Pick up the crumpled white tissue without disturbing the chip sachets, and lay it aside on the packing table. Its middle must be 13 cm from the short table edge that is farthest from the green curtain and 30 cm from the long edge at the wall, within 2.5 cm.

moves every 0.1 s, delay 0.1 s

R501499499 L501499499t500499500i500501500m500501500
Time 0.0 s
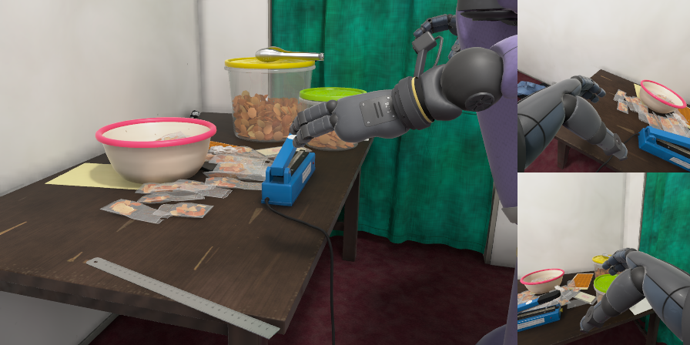C517 R595512539424562482450461578082t517489604i526592607m507592607e689548547 L521534424474555579595499532082t517511604i526408607m507408607e622487376

L499500504502501501500t500489501i500512500m500512500
L496502511505502502500e489507494
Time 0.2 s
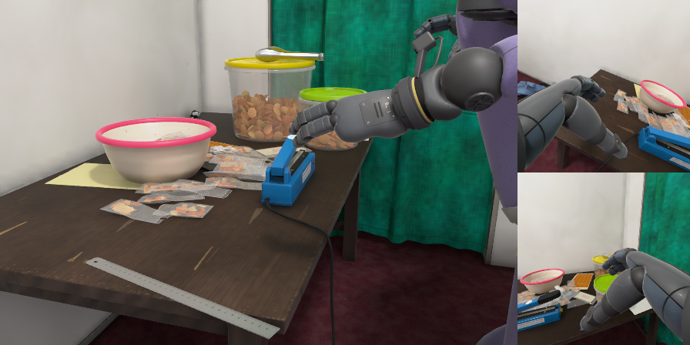C517 R595512539424562482450461578082t517489604i526592607m507592607e689548547 L521534424474555579595499532082t517510604i526409607m507409607e622487376

L494504516505503504500t500487501i500511500m500511500
L492505519503504505500t500494500i500504500m500504500
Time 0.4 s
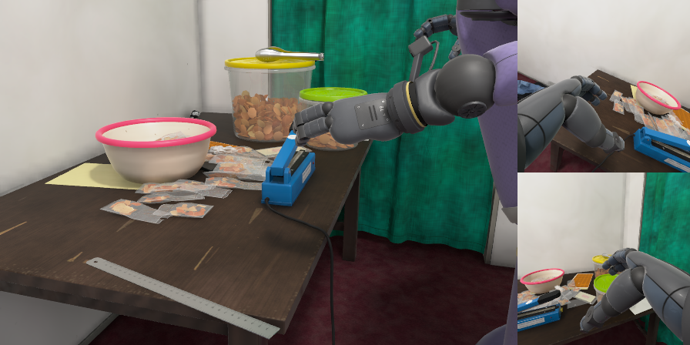C517 R595512539424562482450462578082t517489604i526592607m507592607e689548547 L520535427474551582595500530067t517501605i526418607m507418607e621489375

L492505520499507507500t500495500i500505500m500505500
L492504520495510509500t500495500i500503500m500502500
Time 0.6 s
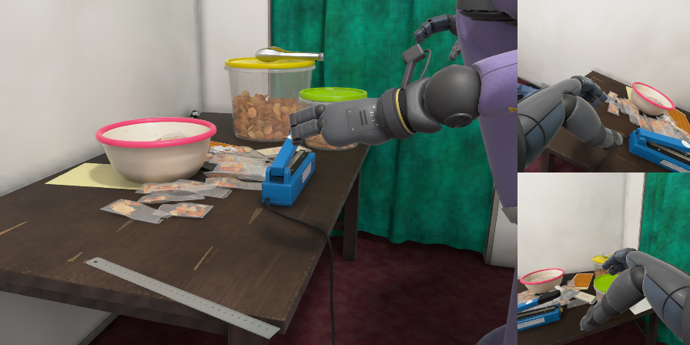C517 R595512539424562482450462578082t517489604i526592607m507592607e689548547 L518536432475549584596503527060t517497606i526421607m507421607e617493374

L493503519492511511500t500485500i500510499m500506500
L495502516491511511500t500494500i500504500m500502500
